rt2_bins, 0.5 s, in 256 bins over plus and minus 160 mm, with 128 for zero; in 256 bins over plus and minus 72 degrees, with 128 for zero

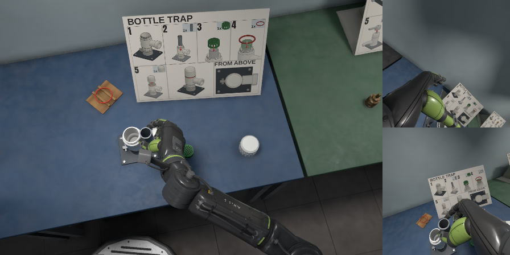R 479 -129 247, 26 68 -68, 94 -35 1, 15, tips 15 26 124, 15 67 126, 6 45 65, -10 41 58, -21 41 53. L 415 172 424, 53 -83 -18, -79 -56 24, 96, tips 15 12 123, 21 -106 124, 4 -106 125, -13 -107 122, -28 -104 102. Base. Camera 206 -273 1096, 33 4 -94, 8 -100 -1

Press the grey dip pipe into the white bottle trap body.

0 149 171 117 126 126 128 255 128 128 128 128 128 128 128 128 128 128 128 128 128 128 128 129 129 128 128 128 128 0 128 128 128 128 128 128 128 128 128 128 128 128 128 128 128 128 128 128
